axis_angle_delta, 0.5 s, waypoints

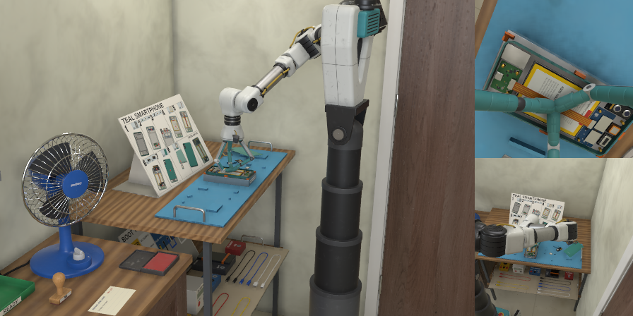R 474 -197 18, 0 0 -100, 99 12 0, 0, tips 0 -4 165, 4 2 166, -5 3 166. Base. Camera -507 1681 809, 43 -84 -32, -89 -46 1

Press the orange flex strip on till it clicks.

position: 0.0 0.0 0.0; rotation: 0.47 0.88 0.00 0.1; thumb: 0.0 0.7 -0.2; index: -0.9 -0.6 -0.4; middle: 1.0 -0.5 -0.4
base: 0.0 0.0 0.0
